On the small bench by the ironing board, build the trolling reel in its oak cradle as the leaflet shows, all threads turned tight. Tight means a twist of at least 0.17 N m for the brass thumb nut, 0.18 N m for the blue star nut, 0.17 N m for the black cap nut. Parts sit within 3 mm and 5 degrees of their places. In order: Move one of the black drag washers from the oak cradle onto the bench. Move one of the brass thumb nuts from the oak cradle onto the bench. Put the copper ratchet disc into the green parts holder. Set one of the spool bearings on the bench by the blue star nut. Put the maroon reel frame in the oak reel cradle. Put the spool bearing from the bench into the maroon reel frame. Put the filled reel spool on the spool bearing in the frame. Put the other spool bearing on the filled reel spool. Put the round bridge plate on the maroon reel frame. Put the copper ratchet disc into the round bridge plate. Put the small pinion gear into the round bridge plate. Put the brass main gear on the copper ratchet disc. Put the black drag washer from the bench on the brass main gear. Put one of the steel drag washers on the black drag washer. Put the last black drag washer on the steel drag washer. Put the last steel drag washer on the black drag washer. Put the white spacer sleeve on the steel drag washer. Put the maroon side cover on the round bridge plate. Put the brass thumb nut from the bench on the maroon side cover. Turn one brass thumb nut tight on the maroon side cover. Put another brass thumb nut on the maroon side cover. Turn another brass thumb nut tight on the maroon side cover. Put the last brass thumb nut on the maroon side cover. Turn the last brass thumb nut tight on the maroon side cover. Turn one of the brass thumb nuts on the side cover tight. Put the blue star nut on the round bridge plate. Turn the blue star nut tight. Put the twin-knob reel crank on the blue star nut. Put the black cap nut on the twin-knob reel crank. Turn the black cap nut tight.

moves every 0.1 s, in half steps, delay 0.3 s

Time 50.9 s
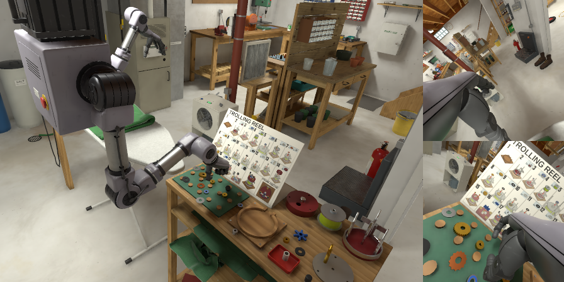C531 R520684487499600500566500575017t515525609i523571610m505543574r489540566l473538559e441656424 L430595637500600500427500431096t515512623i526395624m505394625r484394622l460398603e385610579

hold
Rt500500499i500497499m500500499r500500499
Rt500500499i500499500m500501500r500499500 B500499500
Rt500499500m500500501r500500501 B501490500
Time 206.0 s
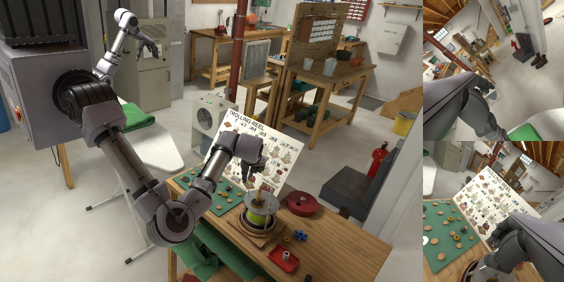C531 R545651447500600504536496593023t515528624i522566625m505566625r489540567l473538560e488622360 L424595616500600500427500431096t515512623i526395624m505394625r484394622l460398603e379609558

R487514516498462498500
R489514516500462500500
R489514516500462500500
R489514518498462500500
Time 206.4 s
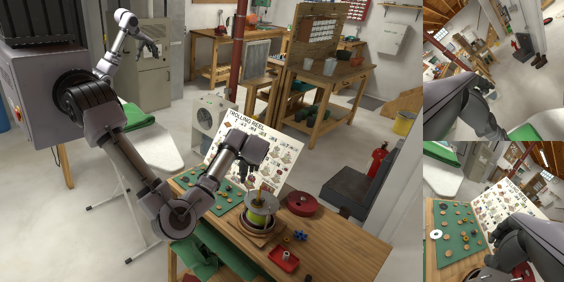C531 R543654451499600503509497600023t515528624i522566625m505566625r489540567l473538560e489627368 L424595616500600500427500431096t515512623i526395624m505394625r484394622l460398603e379609558

R489514518498464500500
R487514518498462500500
R487514516498462500500
R489516516498464500500
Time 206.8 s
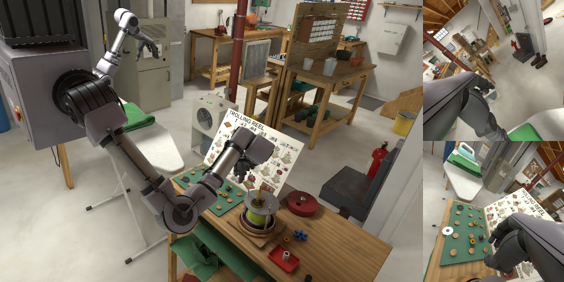C531 R540657454499600503481497598023t515528624i522566625m505566625r489540567l473538560e490631378 L424595616500600500427500431096t515512623i526395624m505394625r484394622l460398603e379609558

R490538514498468500500
R490560512498474498500
R493566507500484498500
R498554502
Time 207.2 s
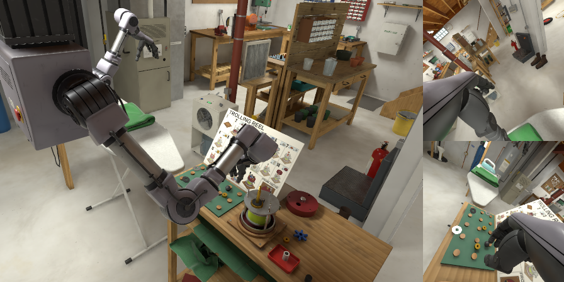C531 R538660458498600501456498590023t515528624i522566625m505566625r489540567l473538560e491634389 L424595616500600500427500431096t515512623i526395624m505394625r484394622l460398603e379609558

R502532500500500500500
R500512500
hold
hold
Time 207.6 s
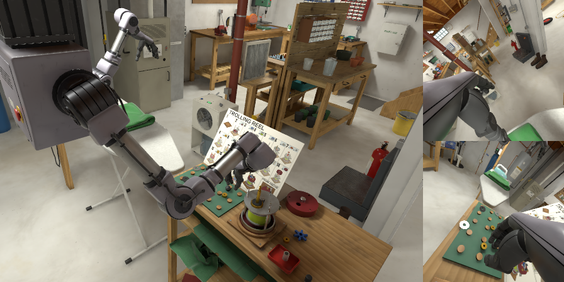C531 R536672459499600501444498583023t515528624i522566625m505566625r489540567l473538560e488638397 L424595616500600500427500431096t515512623i526395624m505394625r484394622l460398603e379609558

B499501500
B494507500
B485518500
B475531500
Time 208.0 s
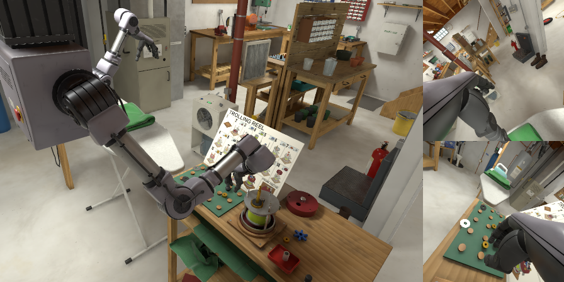C531 R536674459499600501445498583023t515528624i522566625m505566625r489540567l473538560e487638397 L424595616500600500427500431096t515512623i526395624m505394625r484394622l460398603e379609558

B468540500
B466543499
B468540499
B474531500
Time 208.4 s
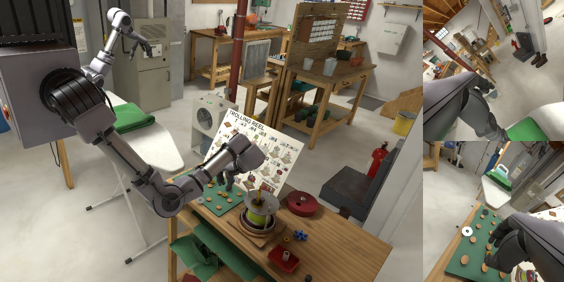C531 R525674461499600501445498583023t515528624i522566625m505566625r489540567l473538560e479638398 L413595617500600500427500431096t515512623i526395624m505394625r484394622l460398603e371609559

B483520500
hold
hold
hold
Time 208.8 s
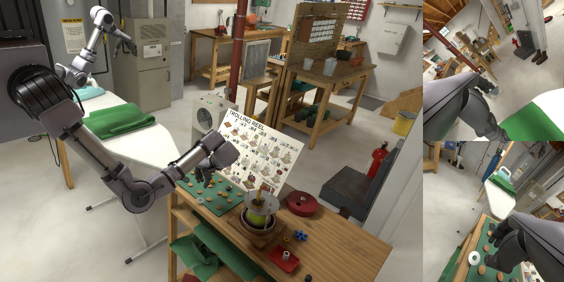C531 R505674463499600501445498583023t515528624i522566625m505566625r489540567l473538560e458638401 L393595620500600500427500431096t515512623i526395624m505394625r484394622l460398603e350609562

hold
hold
hold
R500520502
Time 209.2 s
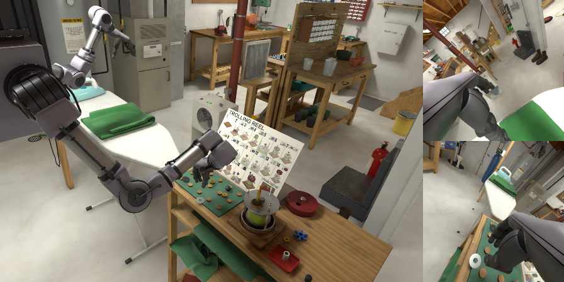C531 R505674463499600501445499583023t515528624i522566625m505566625r489540567l473538560e455638401 L393595620500600500427500431096t515512623i526395624m505394625r484394622l460398603e348609562

R499540504
R499548504
R498542502
R500526500
R500510500
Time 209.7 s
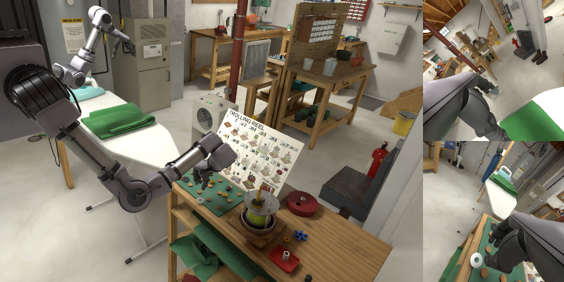C531 R505678464498600501445498583023t515528624i522566625m505566625r489540567l473538560e455639402 L393595620500600500427500431096t515512623i526395624m505394625r484394622l460398603e348609562

hold
hold
hold
hold
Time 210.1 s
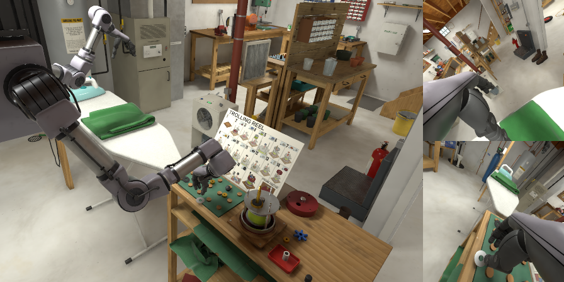C531 R505684464498600501445498583023t515528624i522566625m505566625r489540567l473538560e453640404 L393595620500600500427500431096t515512623i526395624m505394625r484394622l460398603e348609562

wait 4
R502498500
hold
hold
hold
R500518500498500498500
R500534500
R498544500498498498500
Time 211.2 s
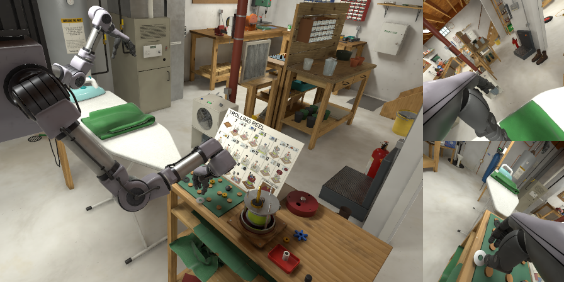C531 R505684464499600501445498583023t515528624i522566625m505566625r489540567l473538560e453640404 L393595620500600500427500431096t515512623i526395624m505394625r484394622l460398603e348609562

R500542500
R500536500500500498500
R500524500
R502512498
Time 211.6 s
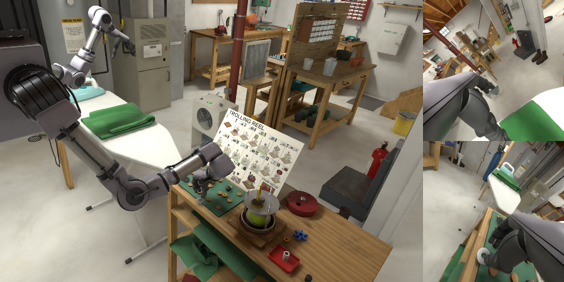C531 R505689464499600500445500583023t515528624i522566625m505566625r489540567l473538560e452641406 L393595620500600500427500431096t515512623i526395624m505394625r484394622l460398603e348609562

hold
hold
Rt500501500i500498500m500498500
Rt500505500i500495500m500495500
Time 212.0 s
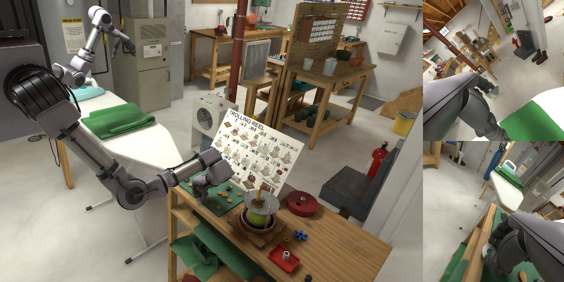C531 R505695464500600499445500583023t515528624i522566625m505566625r489540567l473538560e451641407 L393595620500600500427500431096t515512623i526395624m505394625r484394622l460398603e348609562

Rm500495500
Ri500495500m500494500
Rt500499500i499495500m500499499
Ri499495500
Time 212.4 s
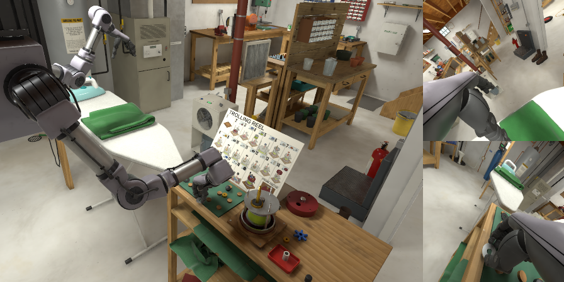C531 R505695464500600499445501583020t515529624i522564625m505564626r489540567l473538560e451641407 L393595620500600500427500431096t515512623i526395624m505394625r484394622l460398603e348609562

hold
Rt500507499i500498499m500496499r500500499l500500499
Rt501512497i500496498m500494498r500500497l500500498
Rt501513497m500493498l500500497
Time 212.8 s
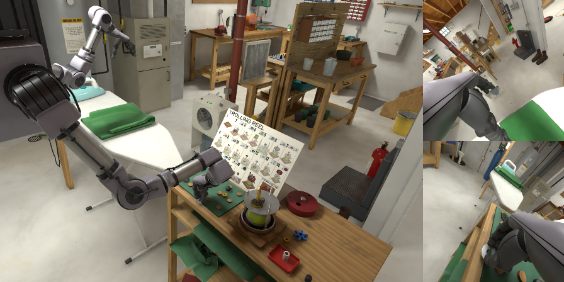C531 R505695464500600500445500583018t515528625i521559626m505563626r489540567l473538560e451641407 L393595620500600500427500431096t515512623i526395624m505394625r484394622l460398603e348609562

Ri500495498r500500497
Rt501513497r500500497l500500498
Rr500500497l500500498
Rt501514496r500500497l500500498
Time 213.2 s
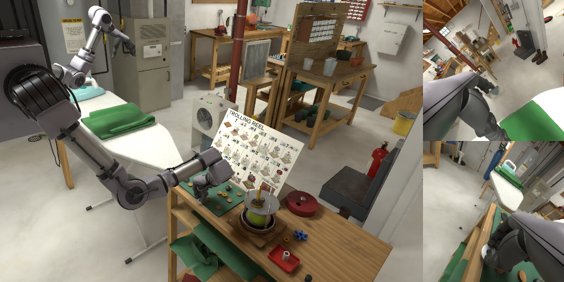C531 R505695464500600499445501583017t515528625i522559626m505562626r489540564l473538558e451641407 L393595620500600500427500431096t515512623i526395624m505394625r484394622l460398603e348609562

Rr500500497l500500498
R500498500m500492497l500500498
R498480500i500494498r500501497l500501498
R500456500t502514496l500501498
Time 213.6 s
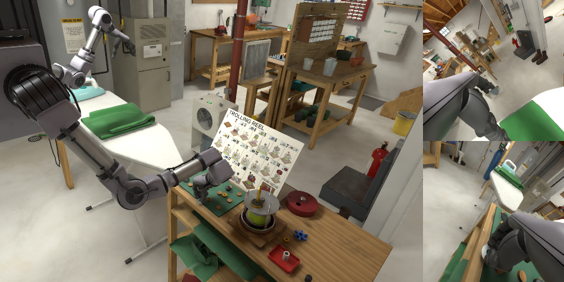C531 R505695464500600499445501583017t515529625i522559625m505562626r489540561l473538556e451641407 L393595620500600500427500431096t515512623i526395624m505394625r484394622l460398603e348609562

R502428500
R504410499500502500500r500501499l500501498
R511406494500512500500
R520418486500524502500
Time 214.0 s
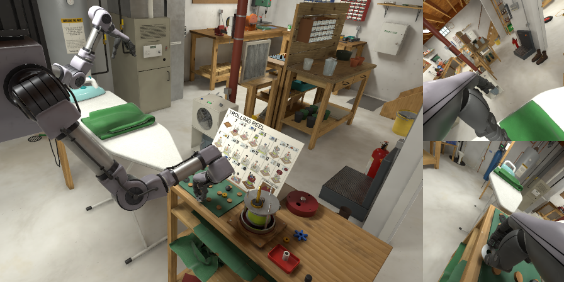C531 R505690464500600499445501583017t514529625i522559625m505562626r488541557l473538553e452641406 L393595620500600500427500431096t515512623i526395624m505394625r484394622l460398603e348609562

R528446483500532502500r500501499l500501499
R531466480500536502500
R531478480500538500500
R533478480500540500500
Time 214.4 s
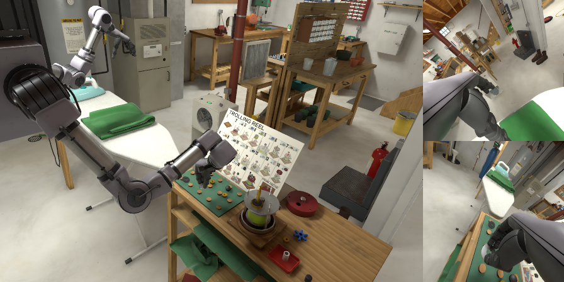C531 R507672463501600499452501588017t515529625i522559625m505562626r488542556l472539551e456637399 L393595620500600500427500431096t515512623i526395624m505394625r484394622l460398603e348609562

R533478478502540500500
R533478480502538500500
R533478478500538500500
R533478480500538498500
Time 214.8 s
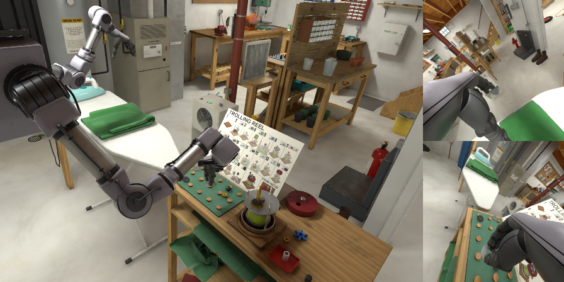C531 R514666458500600499477501597017t515529625i522559625m505562626r488543556l472540551e458634390 L393595620500600500427500431096t515512623i526395624m505394625r484394622l460398603e347609562

R535478480500538498500
R533478480500538500500
R533478480500538500500
R533476478500538500500
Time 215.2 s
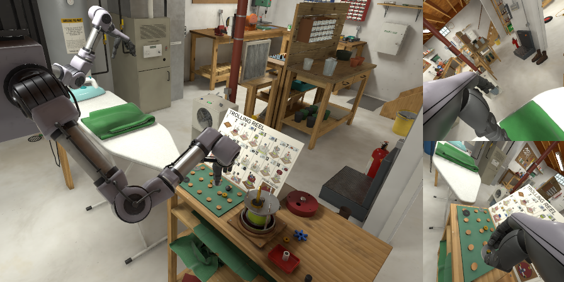C531 R521661454500600499505501600017t515529625i522559625m505562626r488543556l472540551e459631383 L393595620500600500427500431096t515512623i526395624m505394625r484394622l460398603e347609562

R533476480500538498500
R533478480500538498500
R531478480500540500500
R531478478500538500500
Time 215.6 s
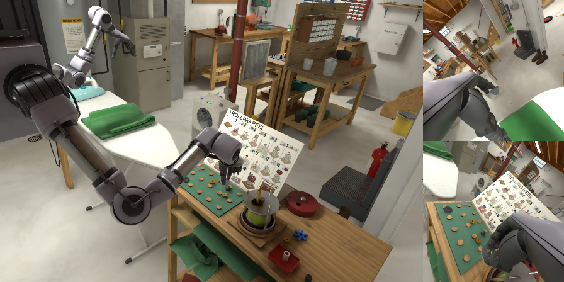C531 R528657450499600500532501595017t515529625i522559625m505562626r488543556l472540551e460628378 L393595620500600500427500431096t515512623i526395624m505394625r484394622l460398603e347609562

R533476478500538498500
R533478480500538498500
R533478482500538500500
R533478480500540500500
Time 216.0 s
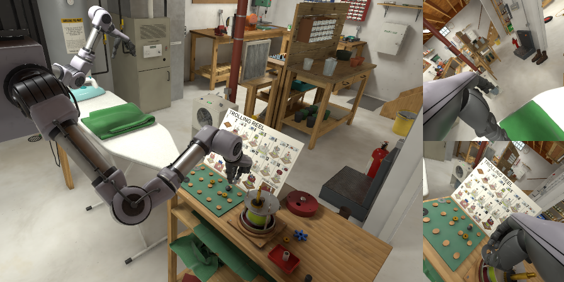C531 R534652446499600500557501582017t515529625i522559625m505562626r488543556l472540551e461626376 L393595620500600500427500431096t515512623i526395624m505394625r484394622l460398603e347609562

R533476480500538500500
R533478480498538500500
R533478480498538498500
R531478480500538498500
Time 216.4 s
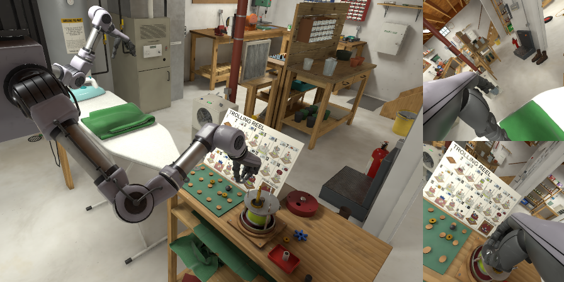C531 R542647442500600500578500563017t515529625i522559625m505562626r488543556l472540551e462625378 L393595620500600500427500431096t515512623i526395624m505394625r484394622l460398603e348609562

R531478480500538500500
R533478480500538500500
R531480480498538500500
R529486481498536500500
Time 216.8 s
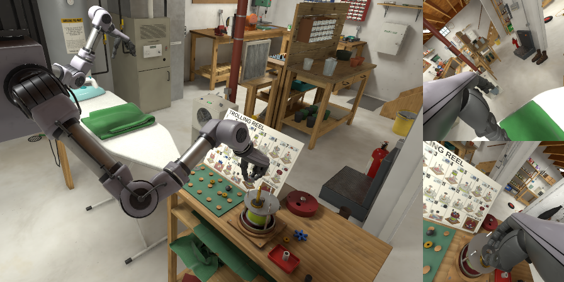C531 R548643437500600500592500539017t515529625i522559625m505562626r488543556l472540551e464626384 L393595620500600500427500431096t515512623i526395624m505394625r484394622l460398603e348609562

R520510488498524500500
R509534494498512498500
R502532500
hold
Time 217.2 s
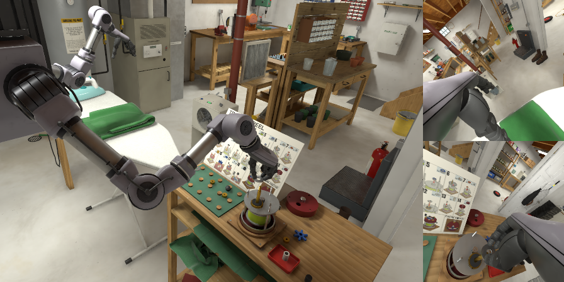C531 R555638433499600500599501513017t515529625i522559625m505562626r488543556l472540551e467625392 L393595620500600500427500431096t515512623i526395624m505394625r484394622l460398603e348609562

hold
hold
hold
hold
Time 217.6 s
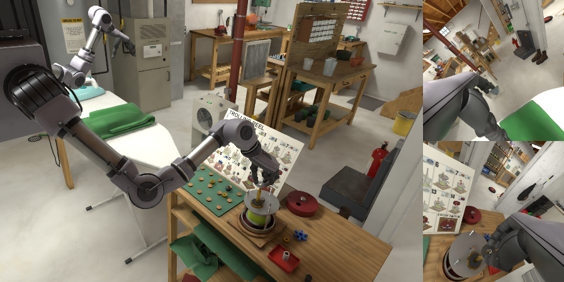C531 R556643432500600499600500507017t515529625i522559625m505562626r488543556l472540551e466627394 L393595620500600500427500431096t515512623i526395624m505394625r484394622l460398603e348609562

hold
R502506498502500500500
R504512497504500501500
R504518497
R502520500
R500526500
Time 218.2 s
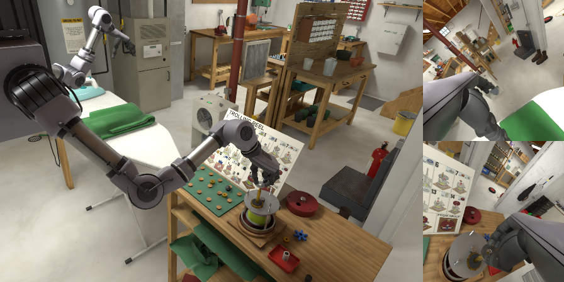C531 R557644432500600500600500508017t515529625i522559625m505562626r488543556l472540551e466627393 L393595620500600500427500431096t515512623i526395624m505394625r484394622l460398603e348609562

R500528500
R500536500
R500544500
R500552500
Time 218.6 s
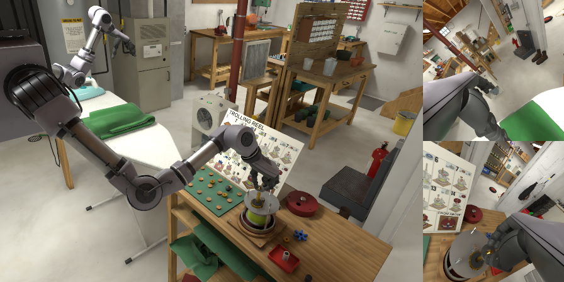C531 R557649432499600501600501508017t515529625i522559625m505562626r488543556l472540551e465628393 L393595620500600500427500431096t515512623i526395624m505394625r484394622l460398603e348609562

R500548500
R500536502
R500524502
R500512500t501511497i500497499m500495498r500499502l500499502
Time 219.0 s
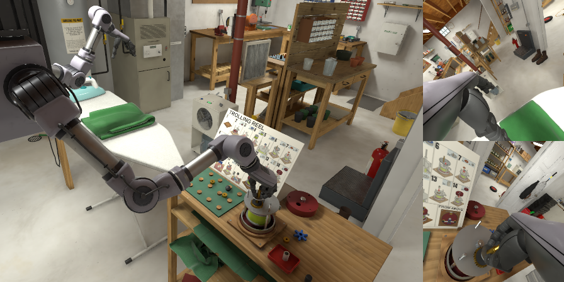C531 R557658432499600501600501508017t514528625i522559625m505562626r488543556l472540551e463631393 L393595620500600500427500431096t515512623i526395624m505394625r484394622l460398603e348609562

Rt501504499i500503500m500501499r500499505l500499504
Rt501499499i501507500m500504499r500498509l501497506
Rt501498500i501508500m500505500r500498508l501498506
Rm500504500r500499505l500499505
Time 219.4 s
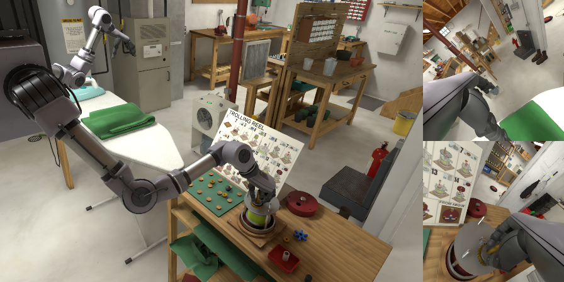C531 R557663432499600501600501508017t514529625i522559625m505562626r488542557l472539551e461632394 L393595620500600500427500431096t515512623i526395624m505394625r484394622l460398603e348609562

Ri500502500r500500502
Rr500500501
hold
hold
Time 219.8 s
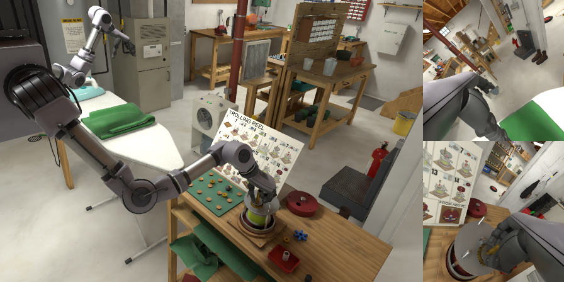C531 R557662432499600501600501508025t515527625i522567625m505567625r489540565l473537558e461632394 L393595620500600500427500431096t515512623i526395624m505394625r484394622l460398603e348609562

R500476500m500499500
R500448500
R502420500
R498410502500498500500t500501500i500499500m500499500
R486420515502492502500
R469450530503484504500
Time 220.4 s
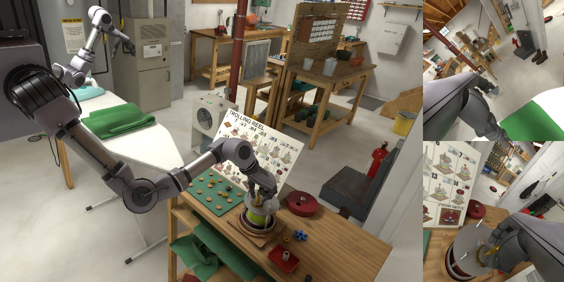C531 R557657432500600501600500507025t515527625i522567625m505567625r489540566l473538559e462631393 L393595620500600500427500431096t515512623i526395624m505394625r484394622l460398603e348609562

R449492547505474503500
R437528561507466505500
R430546567507462507500
R429546569509460507500
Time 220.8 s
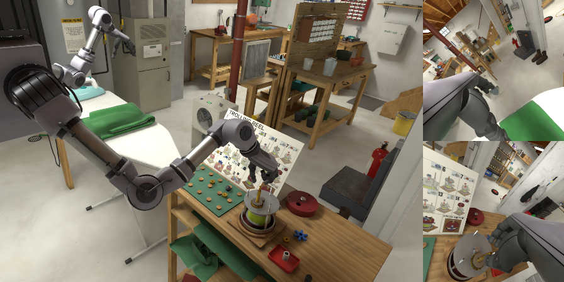C531 R554642435499600502599501513023t515527625i522566625m505566625r489540566l473538559e466627392 L393595620500600500427500431096t515512623i526395624m505394625r484394622l460398603e348609562

R430546567509462505500
R430548567507462505500
R429548569507462507500
R431544569507462507500
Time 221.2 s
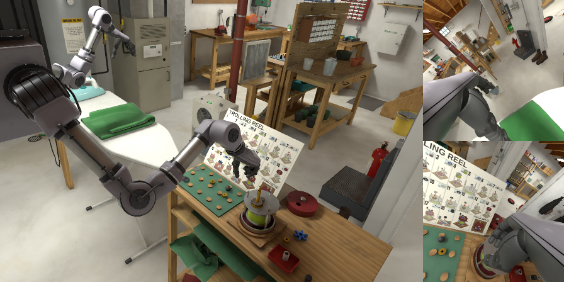C531 R540649448495600506592503538023t515528625i522566625m505566625r489540566l473538559e460633392 L393595620500600500427500431096t515512623i526395624m505394625r484394622l460398603e348609562

R431546569509462507500
R431546569509462507500
R432544566507462505500
R431546569507462505500
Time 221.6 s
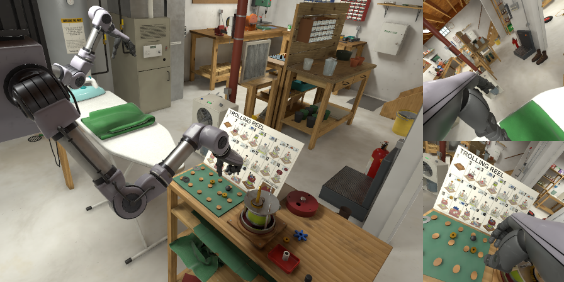C531 R525659463489599508579504562023t515528625i522566625m505566625r489540566l473538559e452640397 L393595620500600500427500431096t515512623i526395624m505394625r484394622l460398603e348609562

R431546569507464505500
R432544566507464507500
R432542566509462507500
R436542564507464505500
